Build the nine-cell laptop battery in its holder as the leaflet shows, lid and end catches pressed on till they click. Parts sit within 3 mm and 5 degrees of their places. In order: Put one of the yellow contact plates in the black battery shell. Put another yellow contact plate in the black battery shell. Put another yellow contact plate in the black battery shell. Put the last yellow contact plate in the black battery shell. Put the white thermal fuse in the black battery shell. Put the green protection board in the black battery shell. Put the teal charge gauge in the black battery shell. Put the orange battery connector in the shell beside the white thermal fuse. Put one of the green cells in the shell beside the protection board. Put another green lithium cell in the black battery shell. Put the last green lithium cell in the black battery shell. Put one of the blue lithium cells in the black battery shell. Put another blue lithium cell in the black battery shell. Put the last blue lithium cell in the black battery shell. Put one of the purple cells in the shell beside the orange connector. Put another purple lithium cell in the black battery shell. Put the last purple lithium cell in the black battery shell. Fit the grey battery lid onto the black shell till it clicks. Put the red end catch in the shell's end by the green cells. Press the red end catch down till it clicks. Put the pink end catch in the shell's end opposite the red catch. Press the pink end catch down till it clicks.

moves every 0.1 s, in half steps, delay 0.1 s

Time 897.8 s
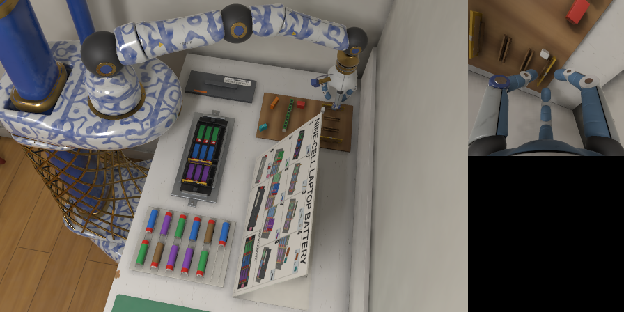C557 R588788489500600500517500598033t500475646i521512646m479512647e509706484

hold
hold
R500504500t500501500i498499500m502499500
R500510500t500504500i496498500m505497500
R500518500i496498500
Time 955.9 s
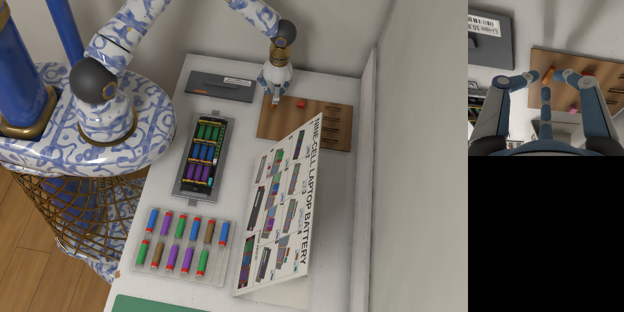C557 R540787494500600498586499449028t500478646i519511646m481511646e473680504

R508504489
R509508491
R505514493
R502520498
R502520500
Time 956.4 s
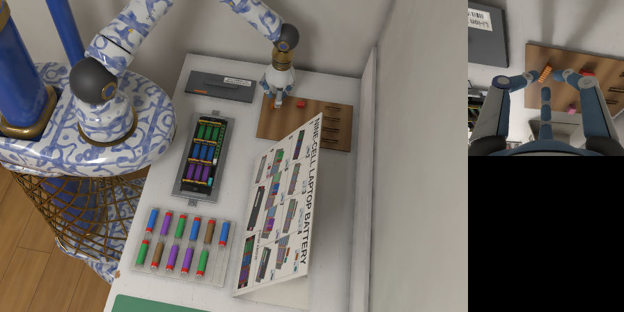C557 R542789492499600498586499449028t500478646i519511646m481511646e475682502

R502516500
R500510500
R498504500
hold
R500500500
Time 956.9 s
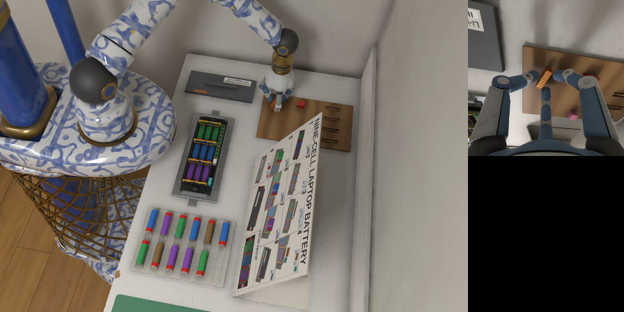C557 R542793492500600498586499449028t500478646i519511646m481511646e476684503

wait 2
Rt500502500i498499500m502499500
Rt500508500i493496500m504498500
Rt500504500i494497500m504498500
Rt500504500m504498500
Rt500504500i496498500m504498500
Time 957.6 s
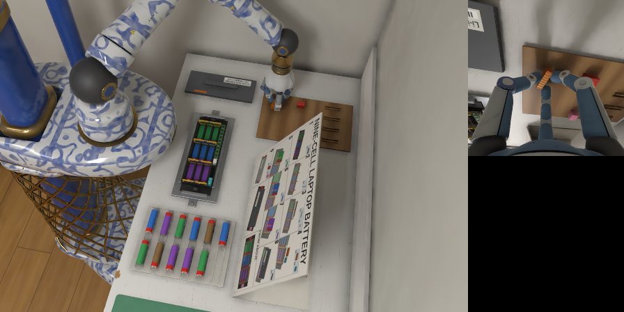C557 R542793492500600498586499449018t500484646i514508647m484509647e476684503

Rt500502500m504497500
Rt500502499i497498498m503498498
Rt500504498i496496497m504497497
Rt500504498i496497497m504497497
Rt500505498i495496498m505497498
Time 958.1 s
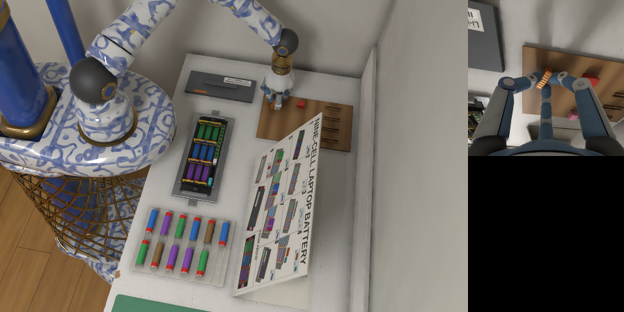C557 R542793492500600498586499449013t500484647i511507646m488507646e476684503

hold
hold
Rm502497499
hold
R500492498
R500482498
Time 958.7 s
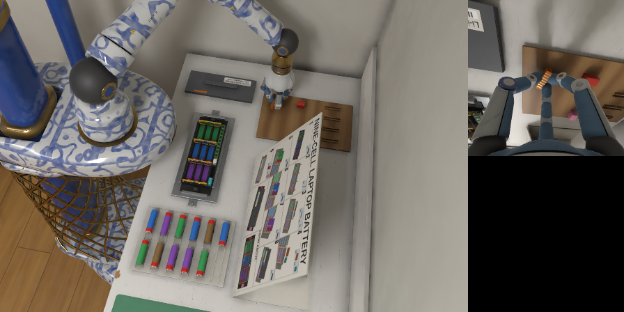C557 R542793492500600498586499449010t500485647i509507646m490507645e476684503

R495466493500498500500
R487454484500496502500e483468495
R471458460503494504500e484458486
R454472436503490506500
R440486416503486508500
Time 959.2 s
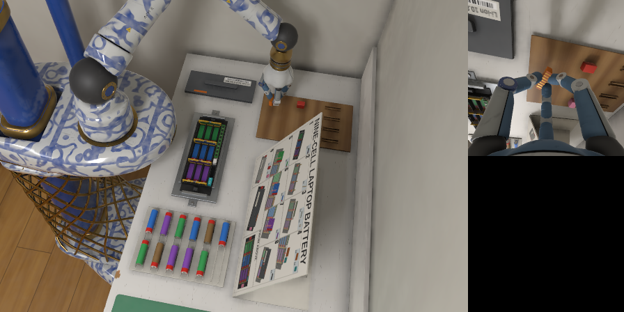C557 R539784487499600499587501452010t500485647i509507646m490507645e473676501

R433496407506484509500
R432500403506484511500e509462452
R432500403504486512500e511470454
R430500404504486510500e512472449
R430500404506484509500e516474445
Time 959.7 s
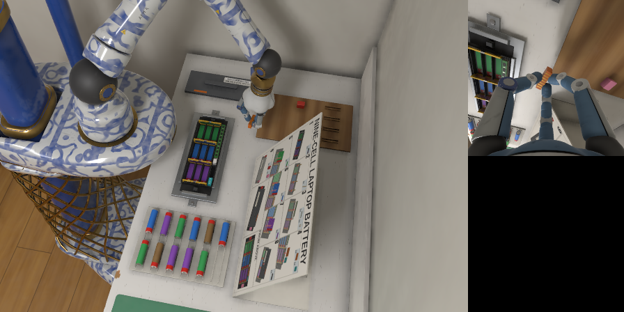C557 R521783463491600503593510464010t500485647i509507646m490507645e474664488

R432502401506484509500e519482442
R432504403506484509500e523488442
R433510407506486509500e527494441
R438514415506488509500e529502443
R453518434503490508500e527510455
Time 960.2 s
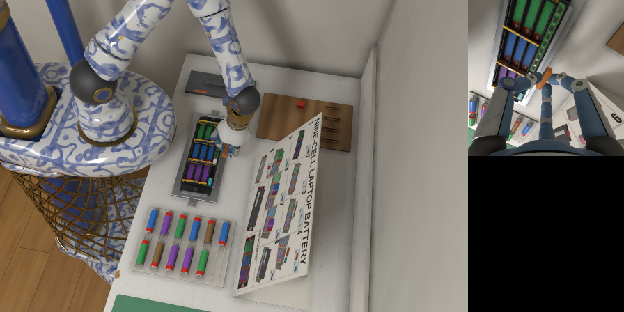C557 R502784438483598508596519479010t500485647i509507646m490507645e479659472

R471516460503492504500e520510473
R487510482
R497506492
hold
hold
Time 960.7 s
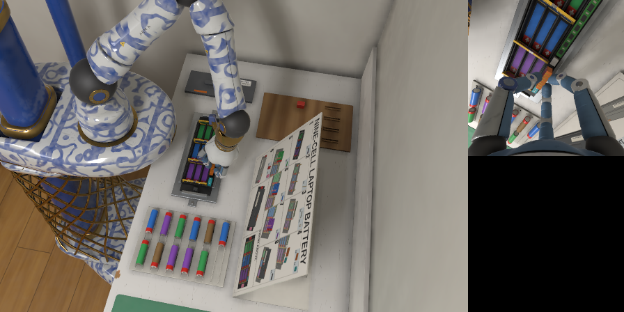C557 R495787428479597510596522485010t500485647i509507646m490507645e484661464

hold
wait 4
R500502500500500502500
R500506500501500504500
R500510500501500504500
R500510500
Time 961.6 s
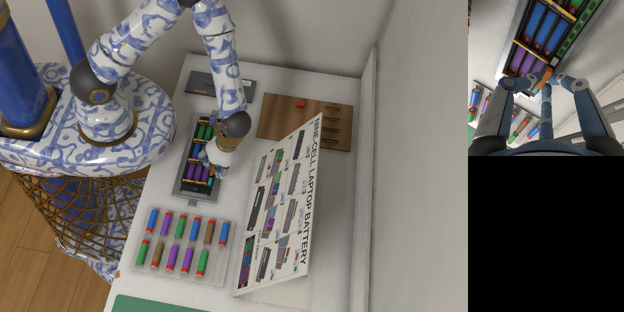C557 R495788428477597510596524485010t500485647i509507646m490507645e485662465

R502508500500500502500
R502504498
R502502498
R500502498495502493500
R498504502488502486500
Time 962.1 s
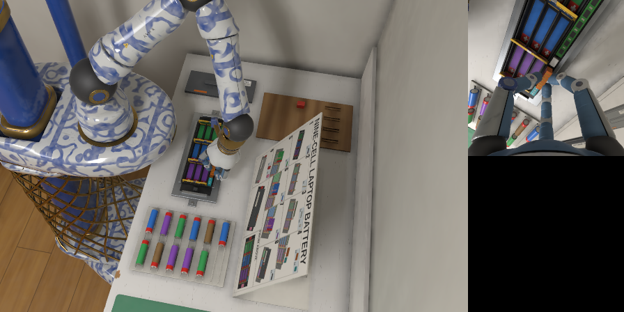C557 R495790427476597510595526485010t500485647i509507646m490507645e487664464

R497502505487500482500
R496500503491500481500
R494500501493500481500
R494500501493500481500
R496500503496500486500
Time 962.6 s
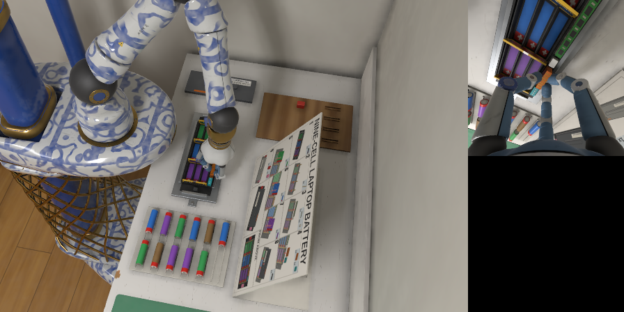C557 R494791428491600501598509482010t500484647i509507646m490507645e481657463

hold
R500500500500500500500
hold
Ri498498499m502498499
Rt500502499i499499499m501499499
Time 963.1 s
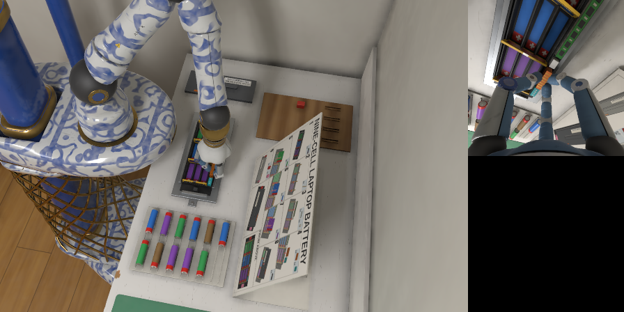C557 R494791428497600499598503482010t500484647i509507646m490507645e479655461

R500502500t500499500i501500500m499500500
R500500500t500498500i501500500m499500500
Rt500498500i502501500m498501500
R500496500t500498500i503501500m497501500
Rt500496500i506503500m495503500
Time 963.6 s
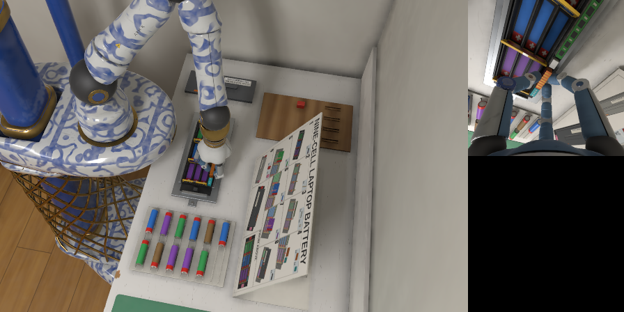C557 R494791428497600499598503482013t500482647i510508646m489508645e479655461

R500492500t500491500i511505501m490505501
R500486500t500489500i513506501m488506501
R498478498500504500500m490505501
R495472495500510500500i506503500
R492478485500530502500e490496514
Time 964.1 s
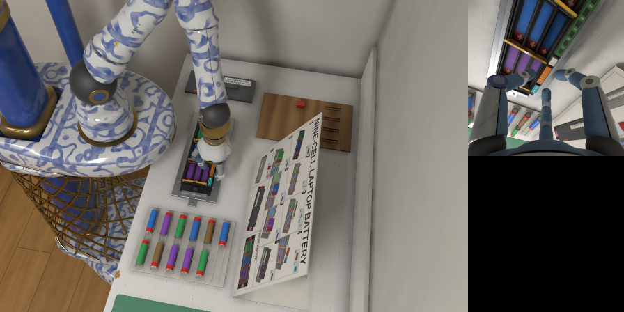C557 R494788428497600499598503481039t500471647i523514646m477514646e476653462

R488492474500552502500e506508511
R484500464498572502500i501500500m499500500e515514504
R477500459498586502500e520514499
R475500457498592500500e522516497
R477500457498590500500e523518492
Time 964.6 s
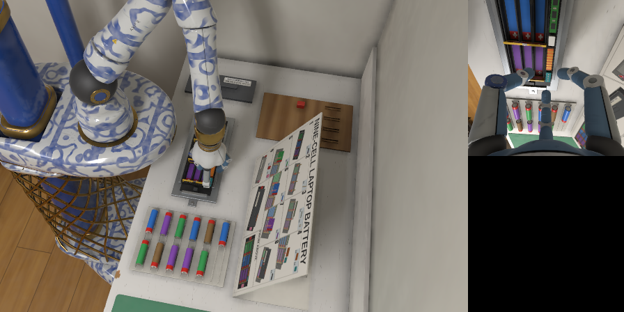C557 R490785420496600500575503434044t500470647i526515646m474515647e478654463

R477500455498592502500e525520490
R477500457498590502500e524522488
R477500457498590500500e524522486
R477500457498592500500e526524484
R477500457498592500500e525524482
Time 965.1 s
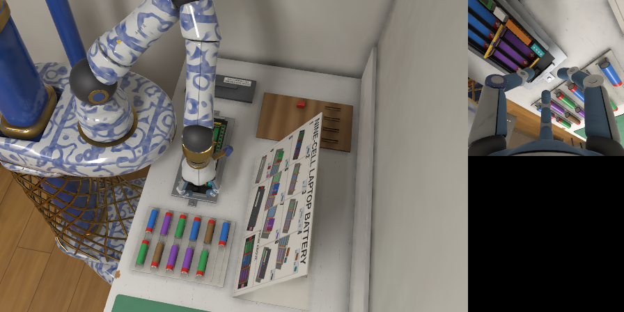C557 R484785409496600502498502400044t500470647i526515646m474515647e484660460

R477500457498590500500e525524478
R477500457498590502500e523524476
R477500457498592502500e522524474
R477502457496590501500e522524474
R477502457496590501500e522526470
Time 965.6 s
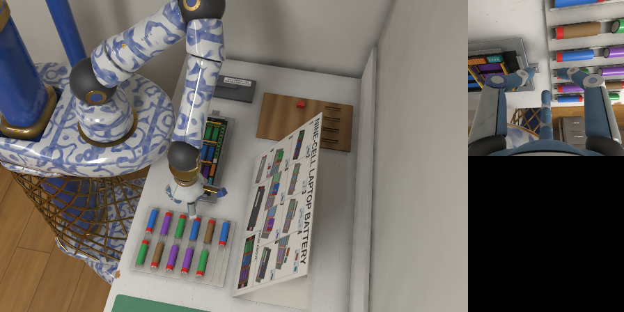C557 R477785397498600503422500437044t500470647i526515646m474515647e491666454

R477508459498588500500e521528468
R480514461498584500500e521530466
R483516470498564500500e516526471
R489516481498540500500
R494512491498520500500
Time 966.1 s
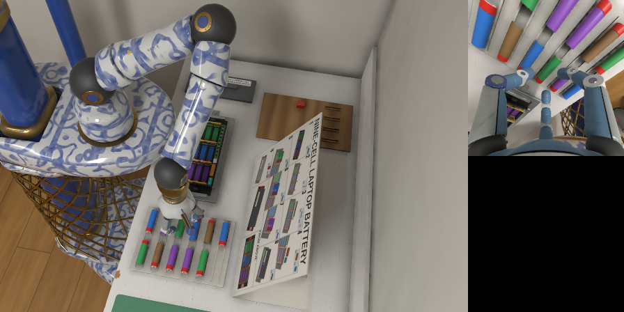C557 R472787387499600501400499509044t500470647i526515646m474515647e496674445

hold
R500502500
hold
hold
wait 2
R498506502t500506499i496498500m504497500
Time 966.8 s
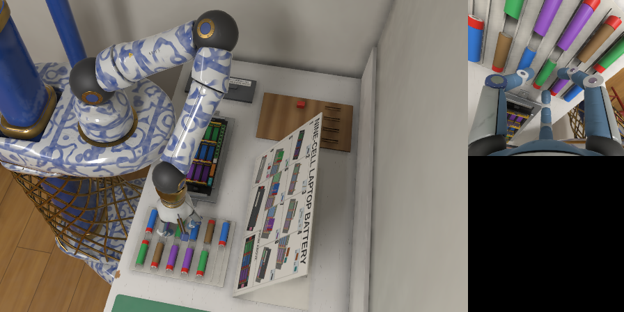C557 R471789385499600501402499518044t500470647i526515646m474515647e497675443

R496514503t500512499i491495500m509495500
R496520503t500513500i490494500m510494500
R498522502500498502500t500501500i498499500m502499500
R500518500t500504498i494496497m507496497
R500510500500500500500t500505497i493496496m507496496
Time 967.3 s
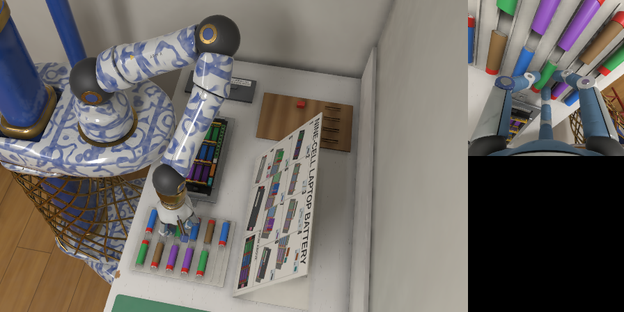C557 R471793386498600501402498517025t500480647i518510647m482510647e499678442

R500504500t500508498i492495497m508495497
Rt500508497m506495497
Rt500509496i495494497m505494497
Rt500510496i495493497m505493497
Ri495492496m505492496
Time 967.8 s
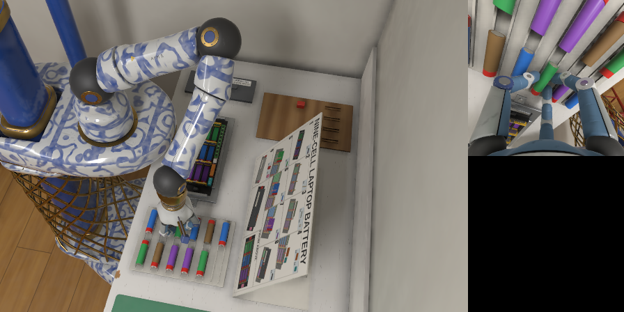C557 R471794386499600501402498517019t500480646i513510645m487510645e499679441

hold
hold
R500494500
R500484500i497492497m504491497
R501466504500494500500i494494497m506494497
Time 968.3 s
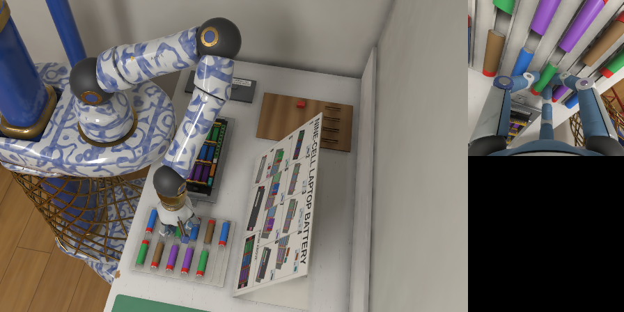C557 R471794386498600501402498517017t500480646i512509644m488509644e499678441

R502452514500484500500e481466535
R509456533500462502500
R518466552500438502500
R530482562500422502500
R541494566500414502500e472474565
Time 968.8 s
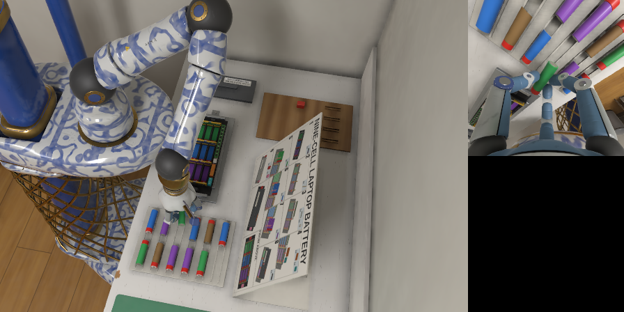C557 R473784393498600500401498490015t500480646i509509643m490509644e493669452

R545500566502412502500e473480561
R547500566502410500500e468478554
R543498568502410500500
R539498571502410500500
R534500574502412500500
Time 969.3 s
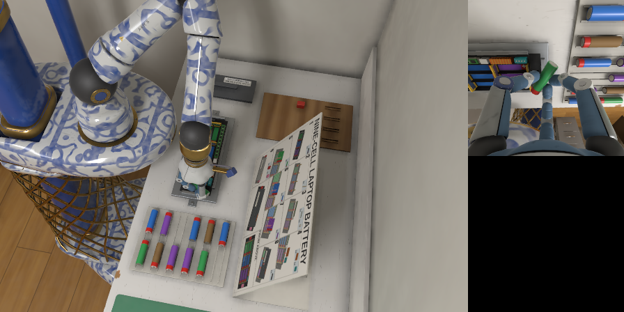C557 R484783411497600499441497419014t500480646i509509643m491508643e484662468

R530500576502412500500e459478537
R524498577502410500500e459480535
R520498578502410500500
R512500577502412500500
R508500580502412500500
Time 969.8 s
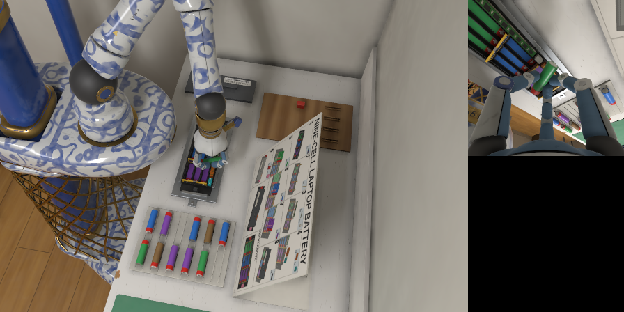C557 R492783431498600497523498403014t500480646i509509643m491508643e472656478

R504500580502410500500
R500502579502412500500e467484509
R498508577502414500500e475490510
R499514571502420500500e487494506
R502516552502440500500e498500502
